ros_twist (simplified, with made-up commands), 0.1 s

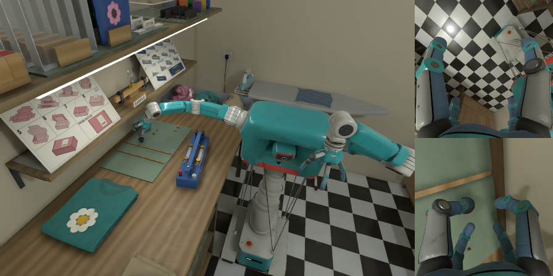R 86 -852 914, -2 -56 -83, -82 -46 33, 48, tips 0 -31 123, 31 0 123, 0 30 123, -30 0 123. L 399 130 1164, 1 0 -100, 0 -100 0, 126, tips 0 73 123, 73 0 123, 0 -73 123, -73 0 123. Base. Camera 1153 -87 1773, -78 -23 -58, -31 95 4

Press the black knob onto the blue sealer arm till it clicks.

right_twist: {linear: {x: -0.001, y: 0.001, z: -0.005}, angular: {x: 0.00, y: 0.00, z: 0.00}}
right_gripper: {position: 0.048}
right_thumb: {thumb_x: 0.000, thumb_y: 0.000, thumb_z: 0.000}
right_index: {index_x: 0.000, index_y: 0.000, index_z: 0.000}
right_middle: {middle_x: 0.000, middle_y: 0.000, middle_z: 0.000}
right_ring: {ring_x: 0.000, ring_y: 0.000, ring_z: 0.000}
left_twist: {linear: {x: 0.000, y: 0.000, z: 0.000}, angular: {x: 0.00, y: 0.00, z: 0.00}}
left_gripper: {position: 0.126}
left_thumb: {thumb_x: 0.000, thumb_y: 0.000, thumb_z: 0.000}
left_index: {index_x: 0.000, index_y: 0.000, index_z: 0.000}
left_middle: {middle_x: 0.000, middle_y: 0.000, middle_z: 0.000}
left_ring: {ring_x: 0.000, ring_y: 0.000, ring_z: 0.000}
cmd_vel: {linear: {x: 0.000, y: 0.000}, angular: {z: 0.00}}
